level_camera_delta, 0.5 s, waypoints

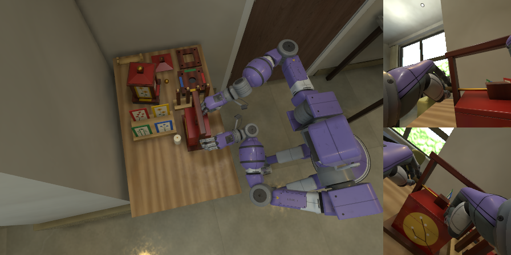R 94 1075 467, -36 93 -11, -88 -38 -29, 0, tips 21 44 80, 16 54 126, 6 44 75, -10 40 66. L 83 1064 318, -85 52 -2, 43 73 53, 4, tips 9 -38 123, 23 -59 126, 3 -55 126, -12 -50 122. Base. Camera 1997, 2 94 34, 100 -3 0

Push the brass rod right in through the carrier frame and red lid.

R501521497501499495500t501500500i502486495m500500499r500500500 L499501513500502500496t504483493i498515494m501507497r500501500 B500500500
